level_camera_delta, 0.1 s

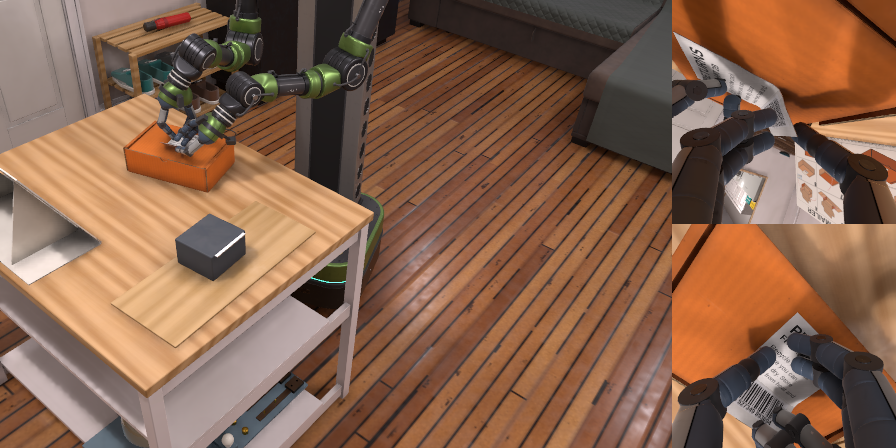R -376 958 1549, 0 100 -1, 86 1 52, 11, tips 0 -16 146, 12 11 146, -12 13 146. L -354 946 1473, -76 62 20, -1 30 -95, 12, tips 0 14 146, 12 -14 146, -12 -15 147. Base. Camera 1051, 4 63 78, 100 -6 0

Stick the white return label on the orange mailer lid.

R500506503501500500505t500500500i500507502m500503501 L500497496500499500503t500503500i500500500m500501500 B500500500
